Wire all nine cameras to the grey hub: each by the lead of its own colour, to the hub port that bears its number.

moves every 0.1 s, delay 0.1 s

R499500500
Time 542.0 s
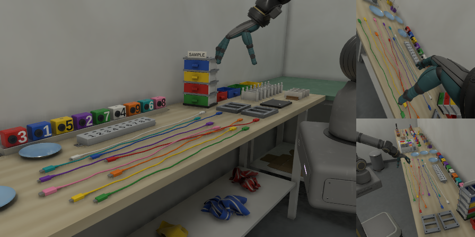C515 R543518475500600500404500527081t513490603i518589604m503590605e614447411

Rm500499500
Ri498500500m500484499
Ri496500500m500463488
Ri496500500m501453468
Ri497500500m502465463
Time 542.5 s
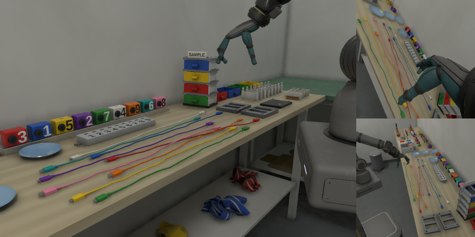C515 R543518475500600500404500527073t513490603i515589604m503561599e614447411

Rm501485474
hold
Rm500499495
Rm500500496
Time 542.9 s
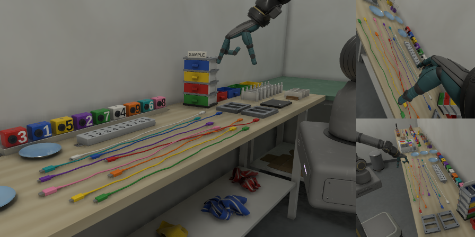C515 R543518475500600500404500527061t513490603i513589604m505537566e614447411

B503500495
B510500483
B520501467
B530501451
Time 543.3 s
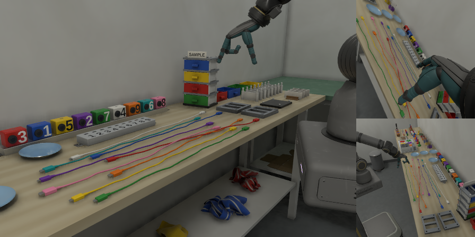C515 R543518477500600500405500530061t513489603i513589604m505537563e613447412

B538500439
B542500431
R500500502 B544500428
B543500429
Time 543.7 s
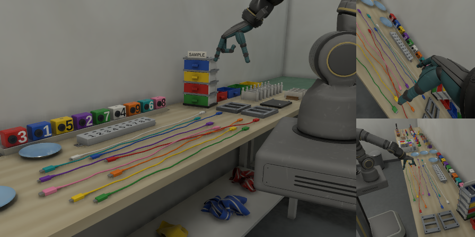C515 R542518493500600500412500547061t513489603i513589604m505537563e600447416

B539500435
B532500446
B524500460
B514500477
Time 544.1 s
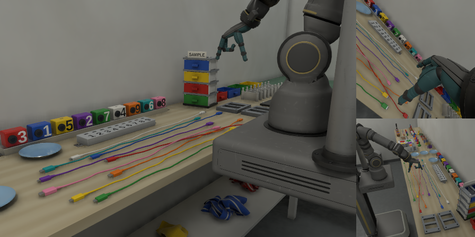C515 R544518509500600500421500561061t513489603i513589604m505537563e588447422

hold
hold
hold
hold
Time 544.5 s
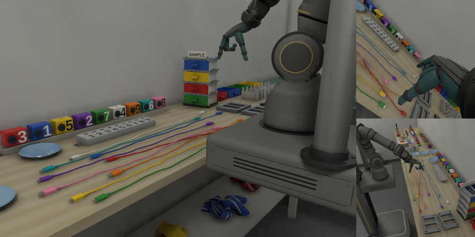C515 R546518511500600500423500563061t513489603i513589604m505537563e585447424

hold
R492502511500508500500t500505501i500496501
R485505523500516500500t500510501i500490501
R476508535500525500500t500512501i500487501
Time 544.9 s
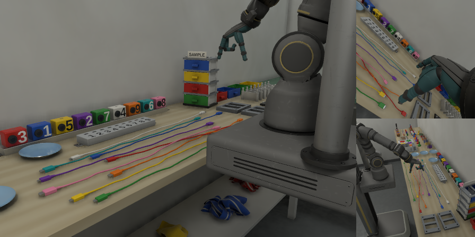C515 R545518512500600500425500566056t513492604i513586605m505537563e585447425

R471510542500531500500t500513500i500487500
R469510546500534500500t500512500i500488500
R467510548500535500500t500512500i500488500
R467511549501536500500t500513500i500488500
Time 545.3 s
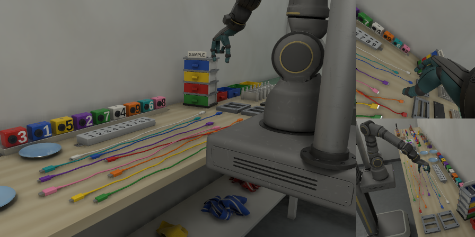C515 R536521524500600499449501586033t513508605i513569605m505537563e571445431

R466511549501536500500t500511500i500489500
R466511549501536500500t500509500i500495500
R467510548501536500500t500502500i500496500
R469510545501533500500t500503500
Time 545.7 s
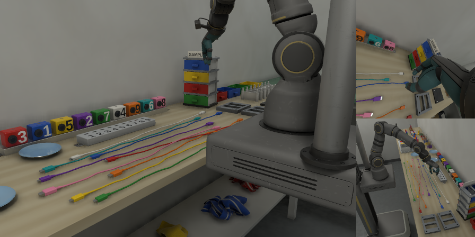C515 R526524539500600499485501599015t513520605i513558605m505537563e550449441

R472509540502529500500t501510497i501488497m500500499
R480510529503517497500t500502500i500499500
R490511518504504494500
R498516511506491489500i499505501
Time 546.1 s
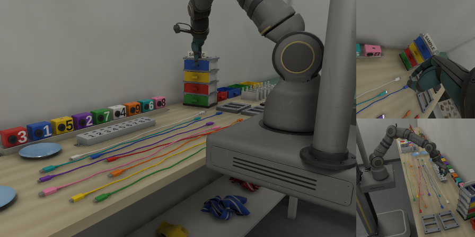C515 R519527551501600500513500599007t513525604i514553605m505537562e532461449

R503520509508482484500m500500501
R505524509509476480500
R506526509509473478500
R506528509509472477500
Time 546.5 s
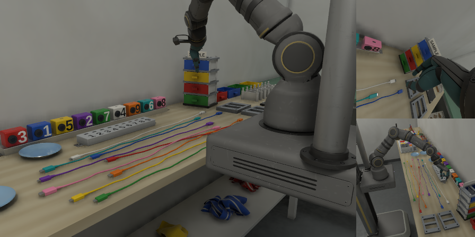C515 R520533554517598509494492599011t513523605i513556605m505537563e529464450

R506529509509472477500
R507529509509472477500
R507529508509472477500
R506529508509472477500
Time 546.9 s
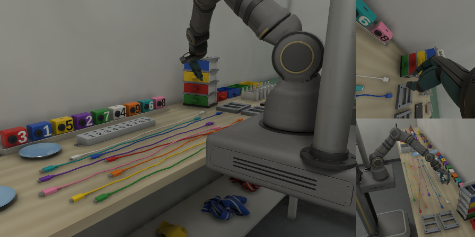C515 R522542557535590526462488592011t513523605i513556605m505537563e527467452

R506529507509472478500
R506531506509472478500
R506532505509472478500
R505538504508476481500
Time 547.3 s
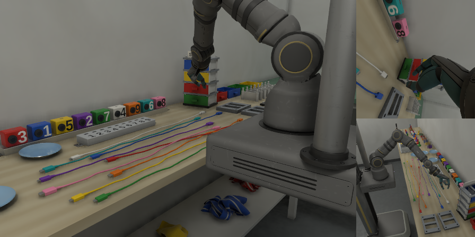C515 R524550560545576547435492575011t513523605i513556605m505537563e526470455

R504542504507480484500e486531514
R503545503504487490500
R502543502
R502535501501497498500
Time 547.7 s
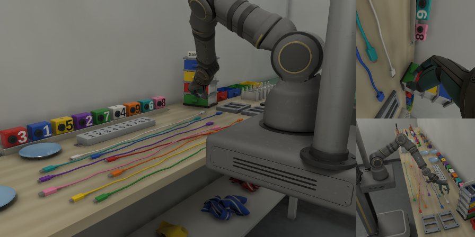C515 R525563562545565561420500560011t513523605i513556605m505537563e522479459

R501526500
hold
R500507500
hold
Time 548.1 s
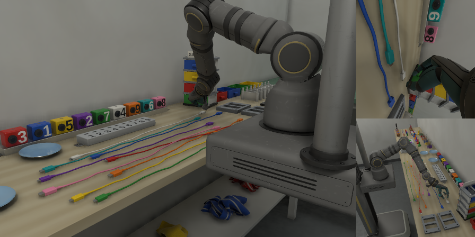C515 R526571562545564562419500558011t513523605i513556605m505537563e519486461

hold
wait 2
Re503497502
Re511491508
Re519485513
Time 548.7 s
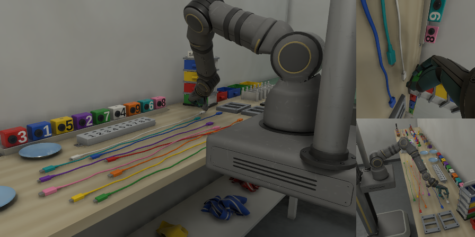C515 R526571562545564562419500558011t513523605i513556605m505537563e519486461

Re525482517
Re529481518
Re530483518
Re532485518
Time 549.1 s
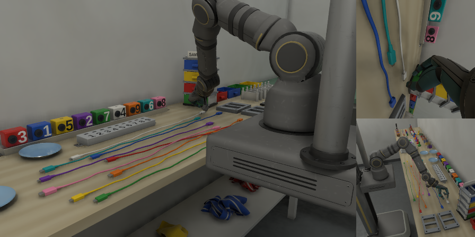C515 R526571562545564562419500559011t513523605i513556605m505537563e525481466

Re526489514
hold
hold
hold
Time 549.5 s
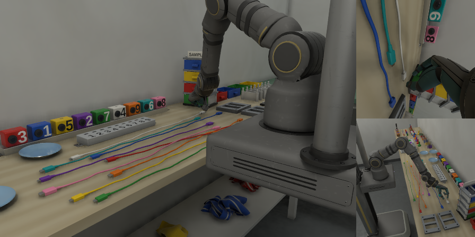C515 R526571562545564562419500559011t513523605i513556605m505537563e534477470

hold
hold
R499502502t500499500i500501500
R498506505
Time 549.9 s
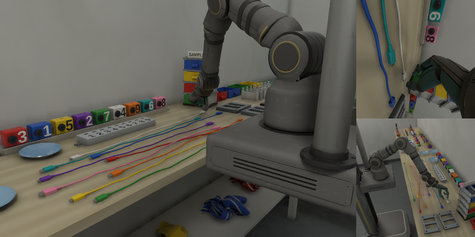C515 R526571562545564562419500559011t513523605i513556605m505537563e534477470

R497511508
R496515510
R497516509
R498516507
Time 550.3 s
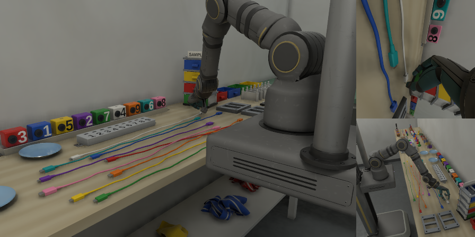C515 R525574564545564562419500559012t513522605i513557605m505537563e533480472

R499513504
R500509502
R500505501
hold
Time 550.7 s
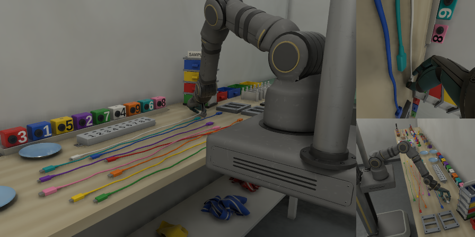C515 R525578566545564562419500559012t512522605i513557605m505537563e533484474

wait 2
R501502501t501506500i500496500
hold
Rt501506500i500496500
R501501501t501506500i501495500
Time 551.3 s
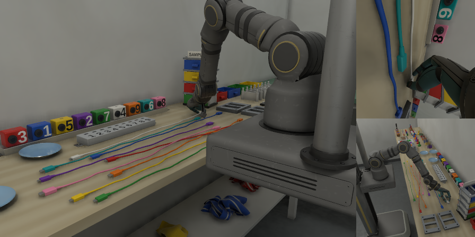C515 R524578566545564562419500558008t512525605i513555605m505537563e533485474

R501499501t501506500i501495500
R501495500500501500500t501502500
R499484496500503504500t501504498i501495498m500500499
R496471490500506508500t501509497i501491497m500500497
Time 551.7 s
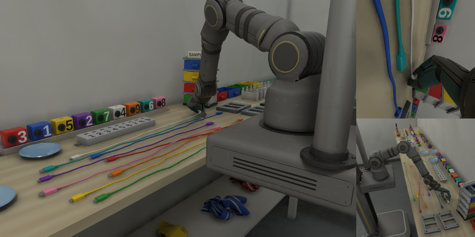C515 R525578566545564562419500559005t512528605i513554606m505537563e533485474

R490458478500510516500t501508497i501494498
R484451466499515523500t500506498i500496499m500500497
R478450454499518530500m500500497
R474453444499521534500t501506498i501494498e513452459
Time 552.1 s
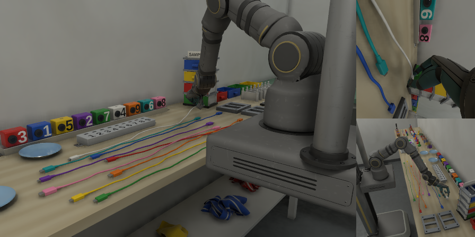C515 R522568561541570558425489565004t512528604i513553605m505537560e534475468

R472457438499522536500t501507498i501493498m500500497
R471460435498523537500t501509498i501492498
R469463434497522537500t501510497i501491497m500500497
R466466434497522537500t501511497i501490497
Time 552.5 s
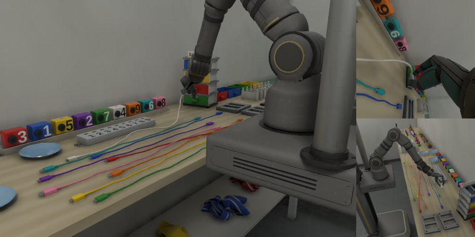C515 R513554543524583550450466580004t512528604i513553605m505537556e538461456

R461472435496521536500i502489497m500500498
R457479436496521535500m500501498
R452486438495521535500
R448492440494521534500
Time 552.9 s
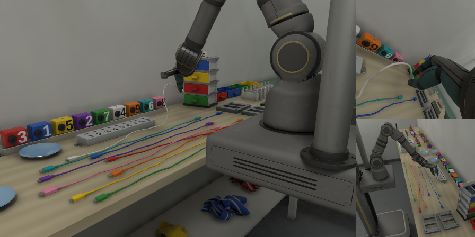C515 R501545522501590544485456589004t512529604i513552606m505537554e543453444

R445496441493521533500
R442500443492520532500t501508498i500493498
R440504445492520532500t502509497i501492497
R439509451492520531500t501510497i501490497
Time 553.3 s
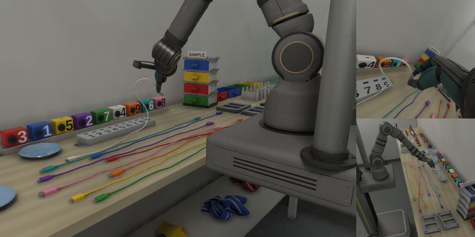C515 R484543504478588541520463591004t512529605i513552606m505538553e539453439

R440518462492520530500t502511496i502489496
R441528476492520529500
R446538494492518526500
R452544507493516523500t501511497
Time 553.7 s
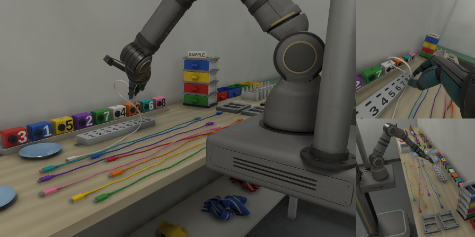C515 R464547491459581541548482586004t513529604i513552605m505538553e528460438

R462542515495512517500
R472536517497507511500
R481526515
R489517511
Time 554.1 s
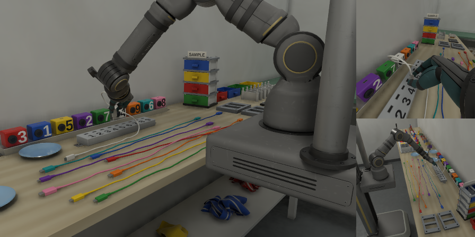C515 R451559493449574543563498578004t512528605i513552605m505538553e516474442

R494509507500500501500t501510497i501492498
Rt500506498i500495499
Rt500505498i500496499m500499501
Rm500499502
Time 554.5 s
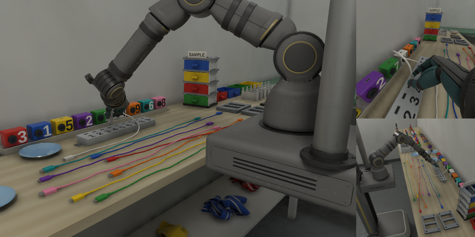C515 R448564496448573543563500577004t512529605i513553605m505538553e514478443

Rt501505499
Rm500500502
hold
hold
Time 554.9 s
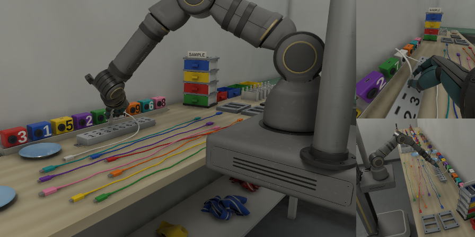C515 R447564496448573543563500577004t512528604i513553605m505537555e514479443

R501499501
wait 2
R499500502501500500500
R497502503502499499500
R496503503503498499500
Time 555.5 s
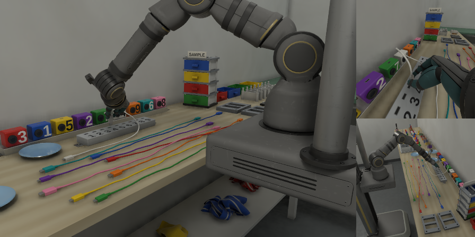C515 R448564496448573543563500577004t512528605i513553605m505537556e514478443

R496504503
R497503502502498499500
R499504502
R500505501
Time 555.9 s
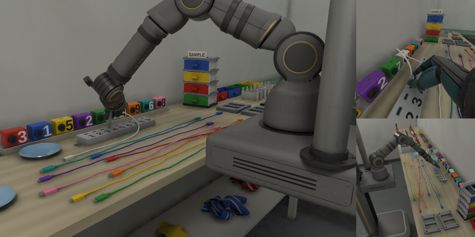C515 R446565497448573544562497578004t512528605i513553605m505537556e513480443

R500506501500500500500
R500506501
R500505501
R501504500
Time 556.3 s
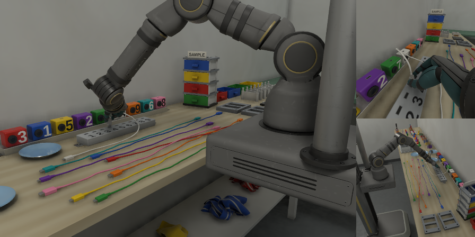C515 R446566497448573544562496579004t513528605i513553605m505537556e512482443

Rt499505498i501494498
Rt499507498i501493498
Rt499508498i501492498m500500499
Rt499509498i501491498
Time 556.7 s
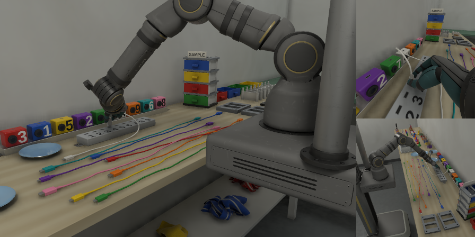C515 R446567497448573545562496579004t513528604i513553605m505537556e512482443

Rt499510497i501490497m500501498
R500502501t500513495i503486495
R499502502500499499500t501521492i504480492
R497503503501498499500t501523490i504477490
